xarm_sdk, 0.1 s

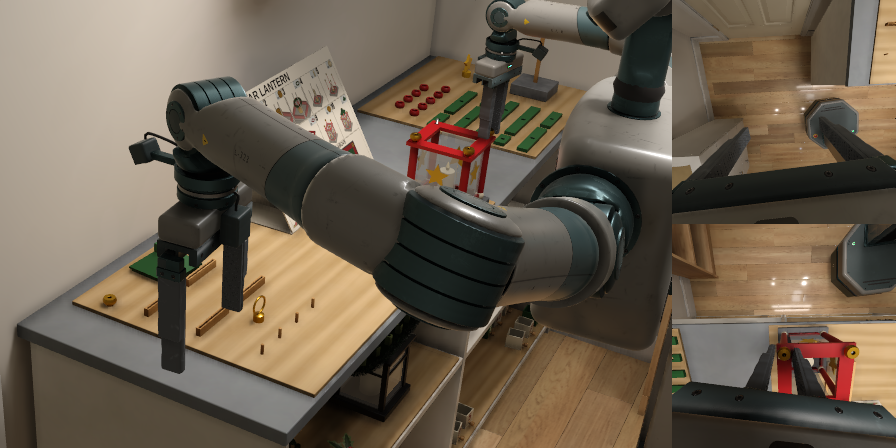R 393 -759 195, 0 0 -100, 26 97 0, 32. L 426 476 392, 0 0 -100, 0 -100 0, 128. Base. Camera -44 1377 1068, 30 -83 -47, -92 -38 8
right.set_servo_cartesian([393.4, -758.9, 195.4, -179.9, -0.1, 165.0])
right.set_gripper_position(215)
left.set_servo_cartesian([426.3, 475.5, 391.7, 180.0, 0.1, 0.1])
left.set_gripper_position(850)
base.move(0.0, 0.0, 0.0)

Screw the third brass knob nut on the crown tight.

right.set_servo_cartesian([393.4, -759.1, 195.1, -180.0, -0.2, 201.5])
left.set_servo_cartesian([426.3, 475.5, 391.7, 180.0, 0.0, 0.1])
